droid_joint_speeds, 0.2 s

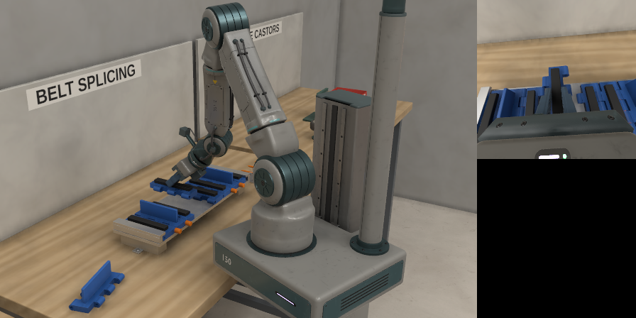R joints 92 31 -11 136 135 39 18, 46 -484 121, 25 -67 -70, -93 -36 1, 19. Torso joints 601. Base. Camera 884 839 802, -59 -72 -36, -77 64 0

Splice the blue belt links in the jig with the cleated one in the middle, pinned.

[-0.02, 0.02, -0.03, 0.37, 0.28, 0.30, -0.38, 1.00, 0.000, 0.000, 0.000, 0.00]
